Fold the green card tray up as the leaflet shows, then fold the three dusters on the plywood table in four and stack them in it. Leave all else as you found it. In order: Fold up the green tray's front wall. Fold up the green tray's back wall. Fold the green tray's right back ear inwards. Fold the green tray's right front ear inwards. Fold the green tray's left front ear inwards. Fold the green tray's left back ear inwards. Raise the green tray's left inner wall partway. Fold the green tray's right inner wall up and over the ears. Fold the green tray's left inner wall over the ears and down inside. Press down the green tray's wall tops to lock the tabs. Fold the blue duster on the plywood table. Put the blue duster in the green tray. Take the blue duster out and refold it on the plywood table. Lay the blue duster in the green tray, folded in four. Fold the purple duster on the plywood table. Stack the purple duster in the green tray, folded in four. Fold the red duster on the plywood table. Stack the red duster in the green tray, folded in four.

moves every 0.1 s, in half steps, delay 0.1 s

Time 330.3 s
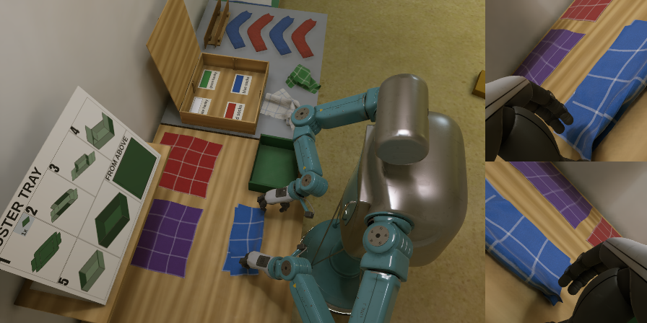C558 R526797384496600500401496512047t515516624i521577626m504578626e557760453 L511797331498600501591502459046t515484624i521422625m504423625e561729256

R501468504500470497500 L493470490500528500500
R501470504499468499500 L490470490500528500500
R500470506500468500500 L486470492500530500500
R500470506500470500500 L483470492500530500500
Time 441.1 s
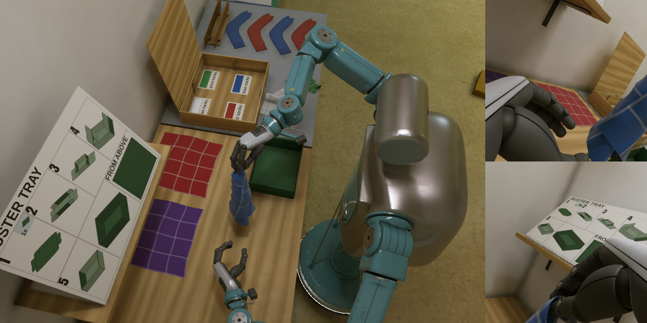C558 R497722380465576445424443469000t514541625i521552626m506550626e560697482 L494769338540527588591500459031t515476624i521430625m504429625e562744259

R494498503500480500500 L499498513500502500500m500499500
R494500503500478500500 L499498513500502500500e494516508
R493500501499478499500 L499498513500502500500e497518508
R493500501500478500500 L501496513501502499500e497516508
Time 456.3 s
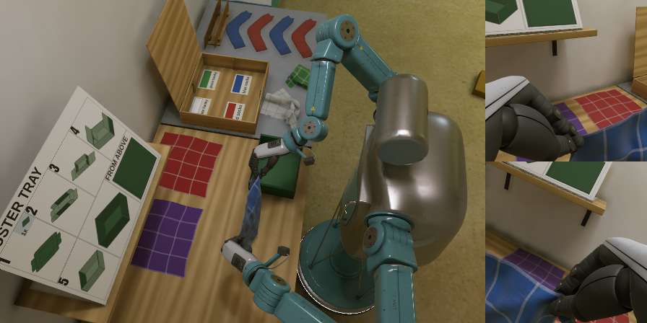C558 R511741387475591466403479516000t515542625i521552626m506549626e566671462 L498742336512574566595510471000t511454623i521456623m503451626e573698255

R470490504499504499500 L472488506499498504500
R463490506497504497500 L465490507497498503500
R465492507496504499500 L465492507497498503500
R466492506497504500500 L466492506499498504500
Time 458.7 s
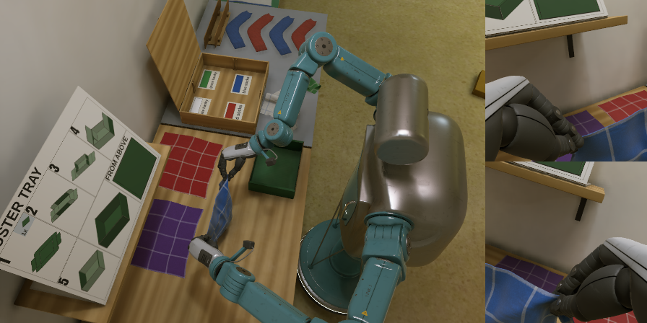C558 R487750389473587458405483525000t515543625i521551625m506549626e555688465 L474750338501580560595517475000t511454623i521456623m503451626e553698263

R525522494 L527522493e514502491
R525522494497500497500 L525522494500500497500e514502491
R527522493 L525522494e516506490
R528522494499498499500e493526510 L527522493500500497500e517510489
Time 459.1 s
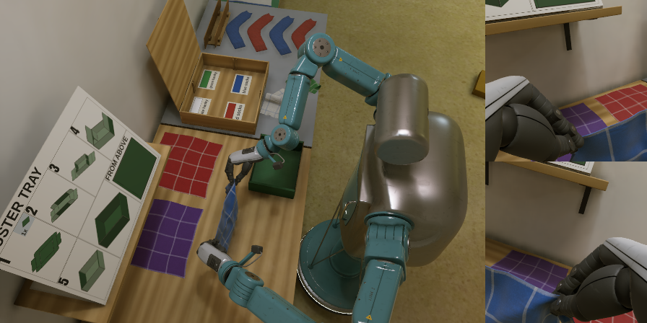C558 R493755388474586456405484525000t515543625i521551625m506549626e554690465 L480755337502580560595516475000t511454623i521456623m503451626e557699261

R528522494497498500500e492536517 L528520491e521508487
R528520494496500499500e492532511 L530520493503500497500e518508490
R528520491 L528520494e518508490
R528520491497500497500 L527520493500502497500
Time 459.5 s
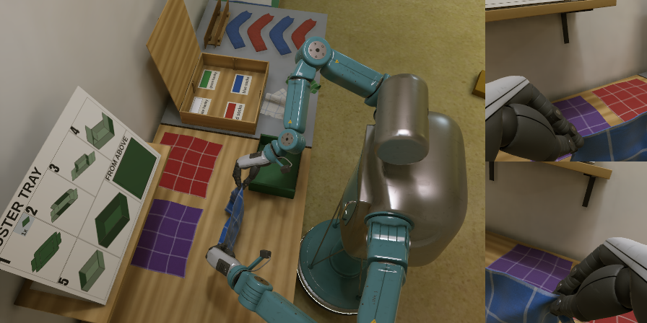C558 R499760387475586455404485525000t515543625i521551625m506549626e553696468 L486760335504579561596515475000t511454623i521456623m503451626e561701258

R530520493e493530507 L528520491
R528520494497500500500e493538513 L530520493500500497500
R528518494497500500500e494530508 L530518493500500497500
R528516491496498499500e496524501 L530518493500500497500
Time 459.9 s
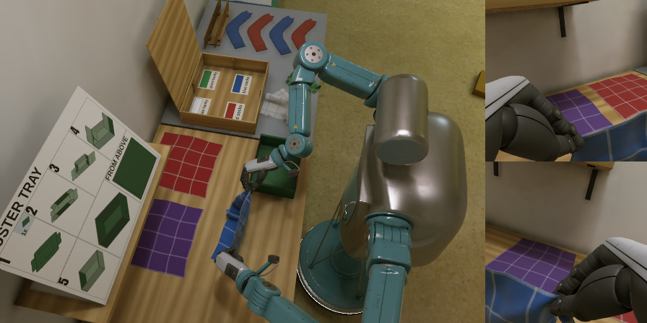C558 R505764385476585453404487525000t515543625i521551625m506549626e551702469 L492764334505579561596513475000t511454623i521456623m503451626e564703256

R530520493e496532507 L528518491
R528520494497500497500e494544506 L528518491501500496500
R528518494497500497500 L530518493501502496500
R530518493496500499500 L530518493503502497500
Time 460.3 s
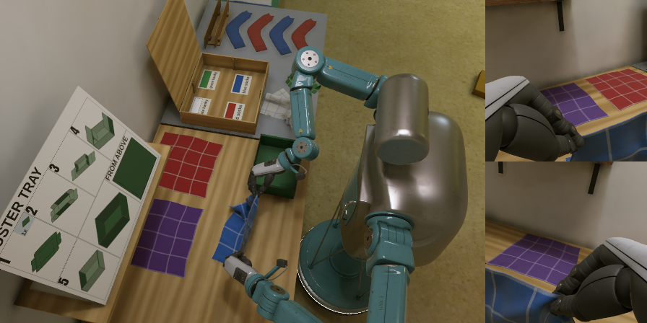C558 R511768383477584451404488525000t515543625i521551625m506549626e550709470 L498768332506579562596512475000t511454623i521456623m503451626e568703255

R530516493496500499500 L528516491503500497500
R531518491497500497500e497530500 L530516493503500494500
R530518493497500497500e499542501 L530518493
R530518493494500497500 L528518491501500496500
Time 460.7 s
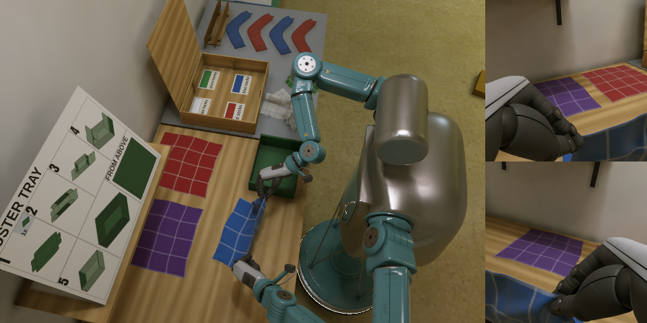C558 R517771382478583449404490525000t515543625i521551625m506549626e549714470 L504771330509577563596509475000t511454623i521456623m503451626e573705253

R530516493 L530516490501500496500
R531516491497500497500e499534499 L531514491501502496500
R531514491497498497500e501546501 L531516491503502497500
R530516493494498497500e504544501 L531516491504500496500
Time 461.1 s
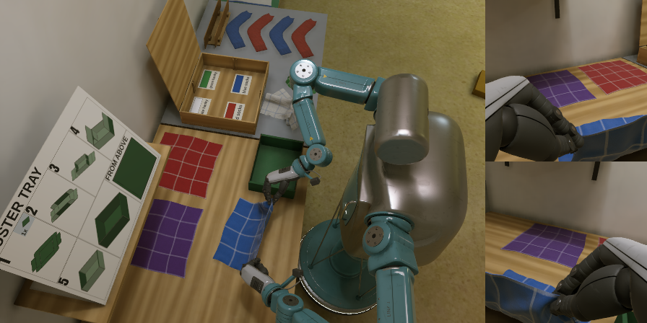C558 R523774380479582447404492525000t515543625i521551625m506549626e549722470 L510774329511576564596507475000t511454623i521456623m503450627e578706252

R528514494496500499500e504540499 L530514493503500494500
R518508496e503528497 L518508496
hold
R500502500
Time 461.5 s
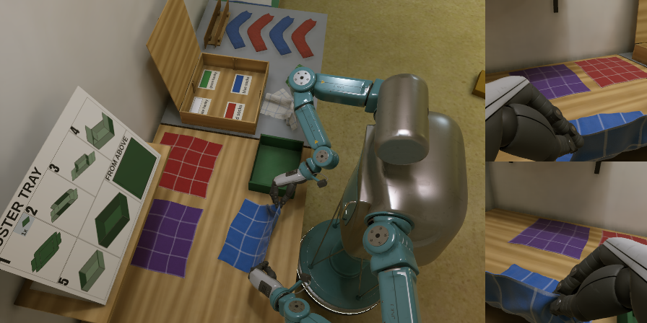C558 R530777379481581444403494525000t515543625i521551625m506549626e550730470 L516777327513574565597505475000t511454623i521456623m503450627e582708251

hold
hold
hold
hold
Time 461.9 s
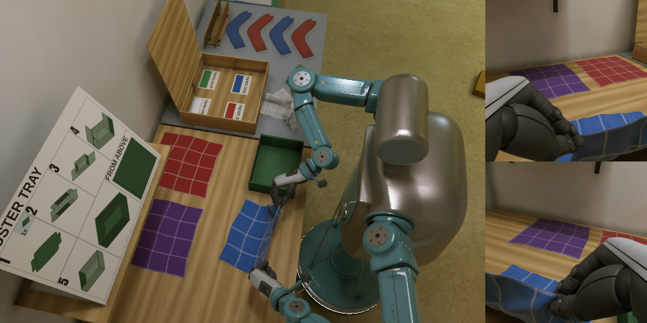C558 R530777379481581444403494525000t515543625i521551625m506549626e550731470 L516777327514574565597505475000t511454623i521456623m503450627e582708251

hold
hold
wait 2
R500500500501500499500
R504506499507498493500 L499504499493502499500
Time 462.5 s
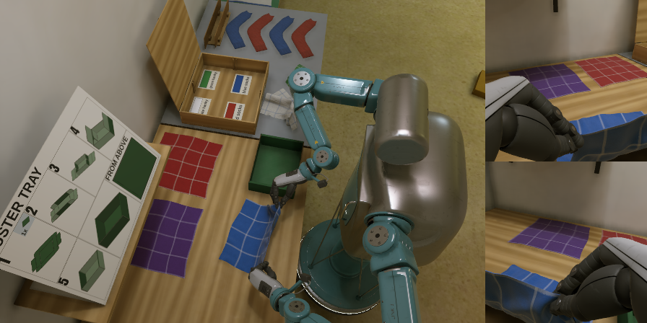C558 R530777379481581444403494525000t515543625i521551625m506549626e550730470 L516777327514574565597505475000t511454623i521456623m503450627e582708251

R508514497513498487500 L496508499486504497500
R507518496516498484500 L494510500482504496500
R506518497518498484500 L493508501482504496500e462464516
R504514499518496484500 L492506503483504497500e462462518
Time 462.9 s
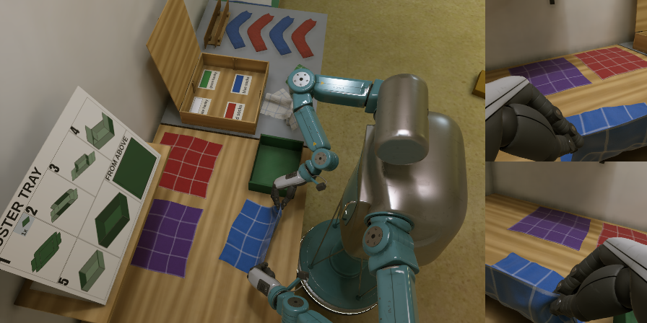C558 R531780378488586451403500524000t515543625i521551626m506549626e549729467 L516779327516579558596501472000t511454623i521456623m503450627e577703253

R504514499518496484500 L492506503484504496500
R503514497518496484500 L493508504484504496500
R500514497518498484500e491480477 L492508506483504497500
R499512499518498484500 L490508504483504497500
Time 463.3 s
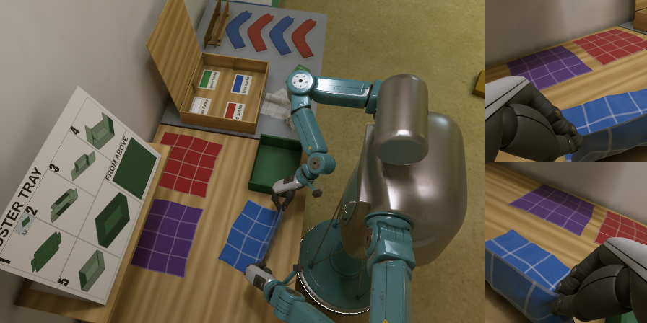C558 R532784378499593463403508522000t515543625i521551626m506549626e547726462 L514781327520585548595495470000t511454623i521456623m503450627e568694258

R499510499518498484500 L492508506483504497500
R497510500520500486500 L490508504483504497500
R496510499520500489500 L489508506482504499500
R493510499520500489500 L487508507482504499500
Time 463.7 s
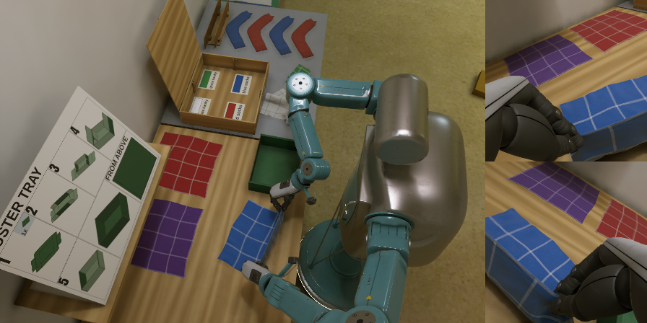C558 R532786378510596476404516523000t515543625i521551626m506549626e545723456 L512783328523590536594489467000t511454623i521456623m503450627e557682269

R492508500520500489500e496504467 L487508507482504499500
R492508500523500489500e497520469 L486508506483504500500
R492508500523502489500e500532469 L484508507483504500500
R489508500520502489500e501530467 L484508507482504499500e468482558
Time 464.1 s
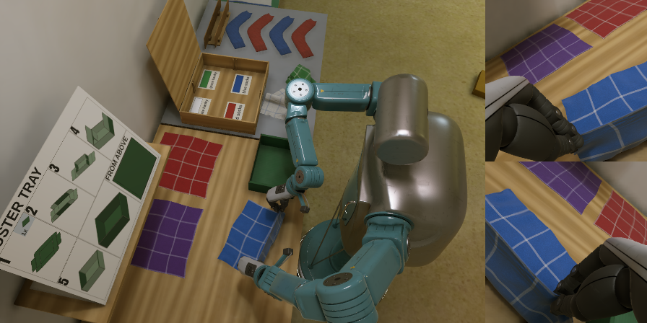C558 R531788379519598490406521525000t515543625i521551626m506549626e544725450 L510784329525594523593484466000t511454623i521456623m503451627e546674284

R487508501520500489500e501524470 L487508507483504497500e477492540
Re500514480 L493504504490504499500
R497502500504500499500
hold
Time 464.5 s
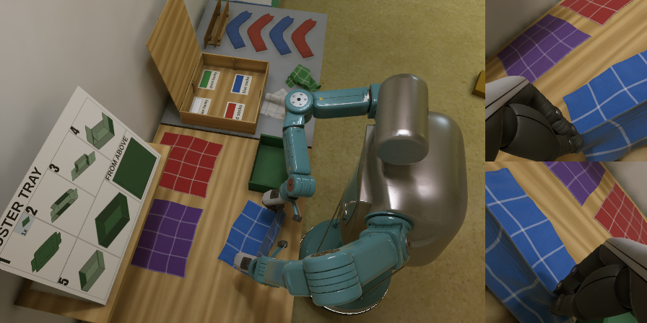C558 R529789379526596502407524529000t515543625i521551626m506549625e545730444 L507786330527596512591479465000t511454623i521456623m503451627e541672294

L500500500
hold
hold
hold
hold
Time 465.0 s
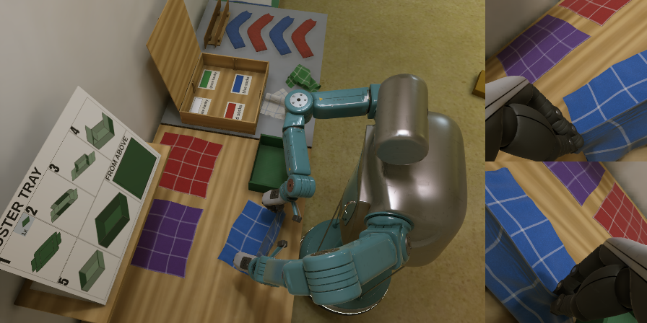C558 R529789379526597503407524529000t515543625i521551626m506549625e545730444 L507786330526596512591479465000t511454623i521456623m503451627e541672294

hold
R489494506501502499500 L487498504506500500500
R477488511500502497500 L476496510514500500500
R473488513499504496500 L470498513517500500500
R475492511 L470500513517500500500
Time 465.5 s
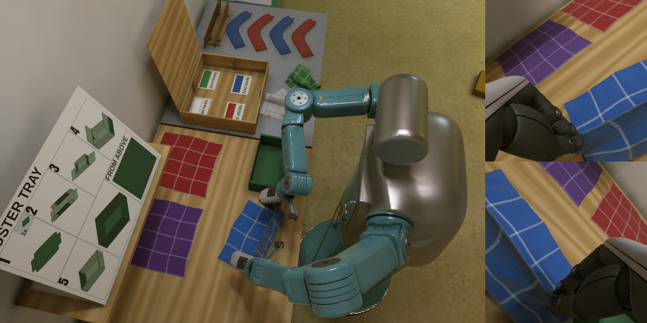C558 R526788381527596502408525530000t515543625i521551626m506549625e545729445 L504786332527595518591481464000t511454623i521456623m503450627e542674290

R475494511500502497500 L470500513516500501500
R475498511499504496500 L472500511516500501500e504548453
R475504511499504496500 L472502511e499542467
R475508511499504496500 L472506511504502499500e489530489
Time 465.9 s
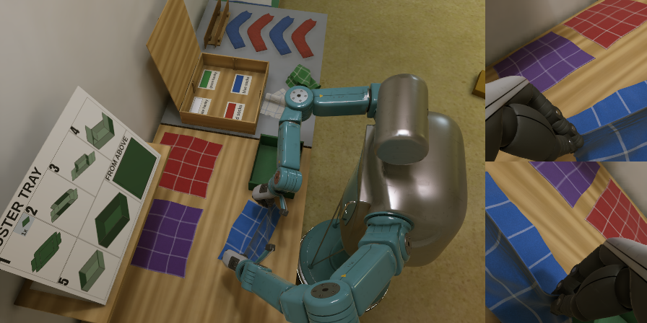C558 R521787383530595500410528533000t515543625i521551626m506549625e545728446 L498786335526592528591485462000t511454623i521456623m503450627e542683280

R475512511499504496500 L473510513e482524501
R476516513499504496500 L473514513500502497500e479524507
R477520511499502496500 L475518511e477526509
R477520511499502496500 L475522511499502499500e476524513
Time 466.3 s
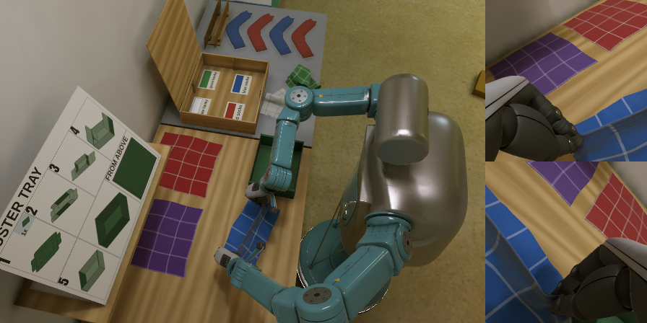C558 R516790386533594499412531535000t515543625i521551626m506549625e545729447 L492788337529592528590484461000t511454623i521456623m503450627e539689279

R477520511499504496500 L476522510500504500500e477526511
R480520511499504496500 L479524510500504497500e480526509
R480520509499504496500 L479522510497502497500e477526514
R482522507 L480524511496502496500e477518520
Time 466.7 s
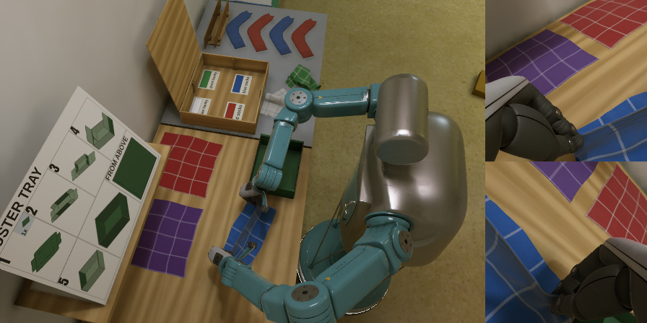C558 R511794388536593497414535536000t515543625i521551626m506549625e545732448 L487793340531591527589482459000t511454623i521456623m503450627e534695281

R484524507497502497500e504524499 L482526510494502497500e476518524
R484524507499504496500e506532497 L483526509494502497500
R484526507499504496500e506528494 L484528507493502496500
R486526506499502496500 L484528507494502494500
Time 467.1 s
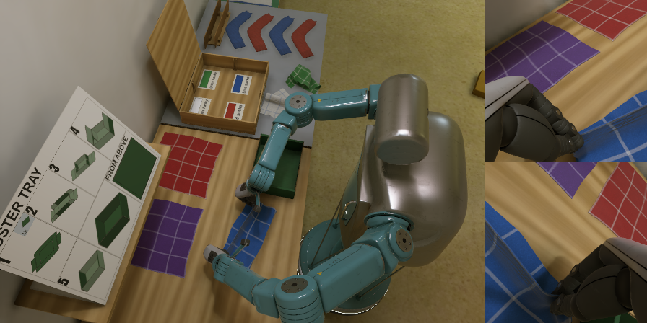C558 R508799389539592495416538538000t515543625i521551626m506549625e546736447 L484798342534591522588478458000t511454623i521456623m503450627e529699286

R489526506497500494500e504508499 L487528507490502493500e479524524
R490526504497500494500e503514494 L489528506489502492500e477520531
R494516503e503512497 L493518504492500494500e484510524
R499506501499500499500e501504499 L497508503497500497500e494504511
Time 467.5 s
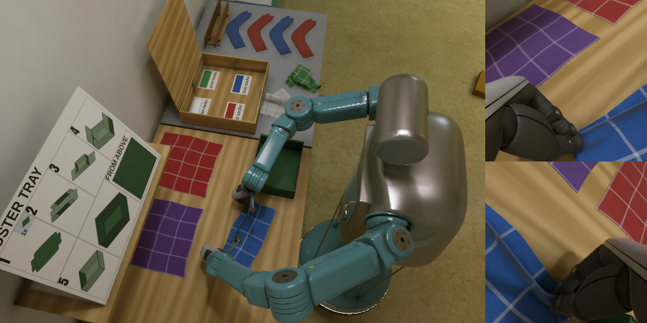C558 R506804390542590493417542538000t515543625i521551626m506549625e547740445 L481804343539591515586470459000t511454623i521456623m503450627e525704292

L500500500
hold
R500502500
hold
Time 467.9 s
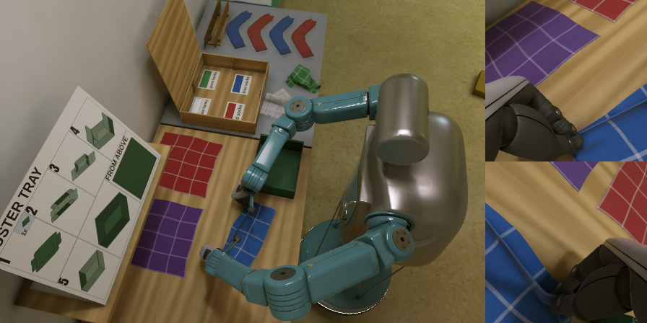C558 R506805390542590492417542537000t515543625i521551626m506549625e547740445 L481805343540591515586469459000t511454623i521456623m503450627e524704293

R503500497 L501500499
R506502497 L506502497
R507504496 L507504496
R507504499 L507504496
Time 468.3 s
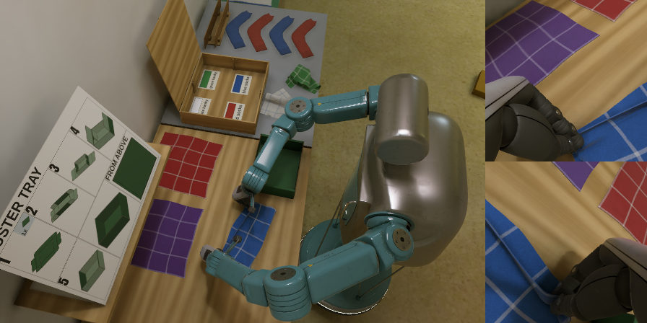C558 R506805390542590492417542537000t515543625i521551626m506549625e547740445 L482805342540590515586469459000t511454623i521456623m503450627e524704293

R506502497 L506502497
hold
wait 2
Rt503525488i498485492m499493495 Lt507480490i499510494m502509494
Rt501505496i499501498m498507499 Lt505499498i500493501m501495498
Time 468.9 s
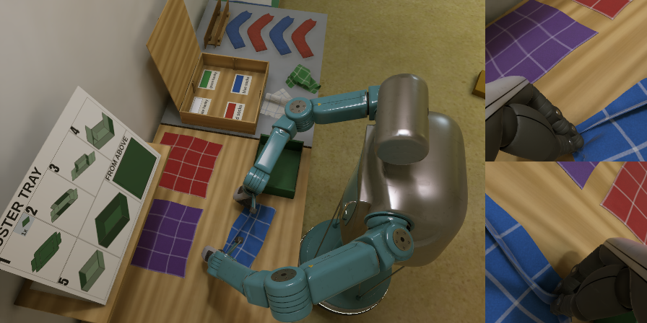C558 R507805390542590492417542537000t515543625i521551626m506549625e547741445 L483805342540591515586469459000t511454623i521456623m503450627e524704292

Rt500486500i500520501m499520500 Lt504522502i501472504m500479500
Rt499475500i498521500m500524501 Lt504526503i501472503m500473501
Rt501472500i498519499m501519500 Lt505528503i501472502m502479499
Rt500482500i499512499m500512500 Lt501517500i500487499m501489499
